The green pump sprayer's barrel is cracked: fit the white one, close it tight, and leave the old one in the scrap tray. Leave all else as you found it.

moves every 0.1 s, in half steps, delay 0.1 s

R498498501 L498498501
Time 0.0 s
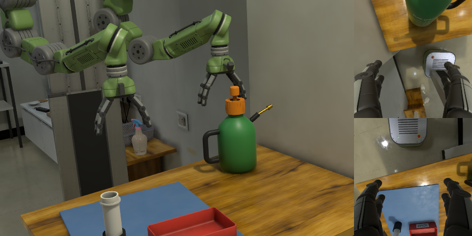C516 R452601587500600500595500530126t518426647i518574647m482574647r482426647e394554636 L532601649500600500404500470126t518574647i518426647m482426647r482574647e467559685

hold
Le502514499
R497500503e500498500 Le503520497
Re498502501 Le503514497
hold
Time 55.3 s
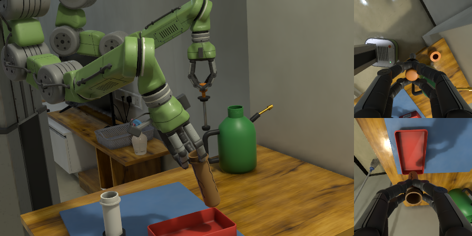C516 R498595495535593514461500592000t518492646i518505646m482526646r482476646e424556539 L516588641500600500599500488000t519502646i518493646m482493644r482503644e445551656

R488544493500498500500
R486558494
R488558493
R486554496500500500500
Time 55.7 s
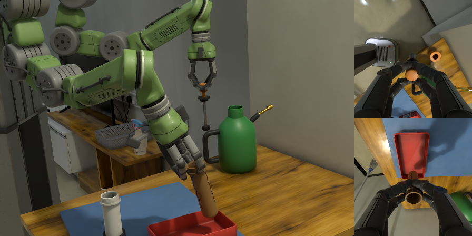C516 R497603494534593515460500592000t518492646i518505646m482526646r482476646e423559540 L516588641500600500599500488000t519502646i518493646m482493644r482503644e445551656

R482548495499500502500
R474534491496500507500
R465522487493500512500
R458518485492500521500
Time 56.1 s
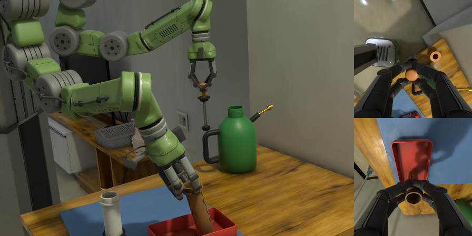C516 R493613492532594514460500592000t518492646i518505646m482526646r482476646e421562540 L516588641500600500599500488000t519502646i518493646m482493644r482503644e445551656

R454522486488500529500
R461528487486500536500
R467526487484500538500
R471522488484500536500
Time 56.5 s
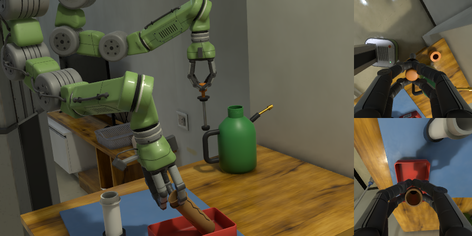C516 R484617489515599507460500592000t518492646i518505646m482526646r482476646e422561540 L516588641500600500599500488000t519502646i518493646m482493644r482503644e445551656

R472524492484500536500
R478528496486500536500
R487530498486500536500
R496532499483500534500
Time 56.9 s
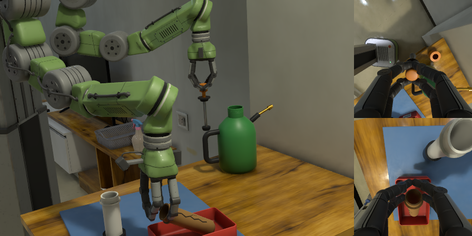C516 R478623486489599496460499592000t518492646i518505646m482526646r482476646e427559540 L516588641500600500599500488000t519502646i518493646m482493644r482503644e445551656

R501536502483500534500
R506536505485500534500
R510534505488500531500
R508528506490500522500
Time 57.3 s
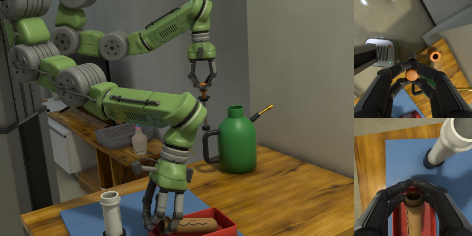C516 R478630486466593486460500592000t518492646i518505646m482526646r482476646e437558538 L516588641500600500599500488000t519502646i518493646m482493644r482503644e445551656

R506518505492500515500
R501508504
R499500502499500502500
hold
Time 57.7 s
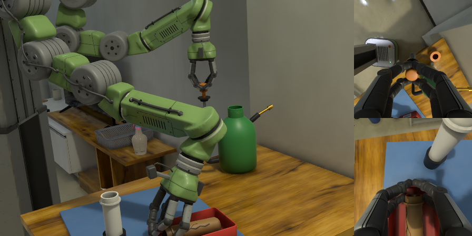C516 R479634486454587481461500592000t518492646i518505646m482526646r482476646e445557537 L516588641500600500599500488000t519502646i518493646m482493644r482503644e444551656

R499498502
hold
Rt500499500i500500499m500496499r500504499
Rt500488501i500512501m500502500r500497500
R498500501t500481501i500526501m500508500r500491500
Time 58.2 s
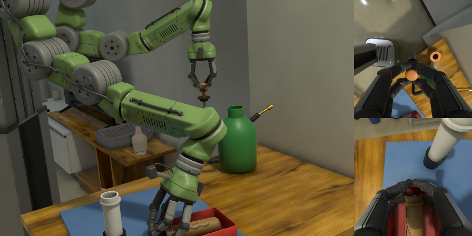C516 R479635486454587481461500592000t518492646i518505646m482526646r482476646e445557537 L516588641500600500599500488000t519502646i518493646m482493644r482503644e444551656

Rt500475500i500529500m500509500r500489500
Rt500482500i500521500m500508500r500491500
R497500503r500493500
R499488502501500498500m500505500r500493500
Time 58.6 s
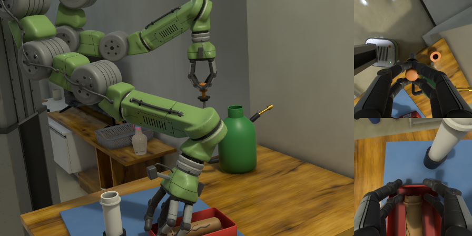C516 R479635486454587481460500592048t518468647i518532647m482532646r482469646e445557537 L516588641500600500599500488000t519502646i518493646m482493644r482503644e444551656

R499464502504500493500m500506500r500493500
R501432502506500486500m500504500r500496500
R501404502506500479500m500501500r500500501
R497388503510500476500m500499500r500501500
